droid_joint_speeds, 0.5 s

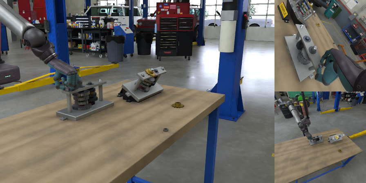R joints 21 40 29 91 5 23 -41, 633 62 971, -1 -3 -100, 83 56 -2, 10, tips 18 29 106, 17 65 108, 6 43 74, -10 41 66, -21 39 59. Torso joints 700. Base. Camera 1447 -639 1256, -54 80 -27, 83 56 0

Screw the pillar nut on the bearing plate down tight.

[-0.03, 0.64, 0.44, -0.97, -0.35, 1.53, -1.42, 0.96, 0.000, 0.010, 0.000, 0.003, -0.010, 0.000, 0.000, 0.000, 0.000, 0.000, 0.000, 0.000, 0.000, 0.000, 0.000, 0.000, 0.000, 0.000, 0.000]
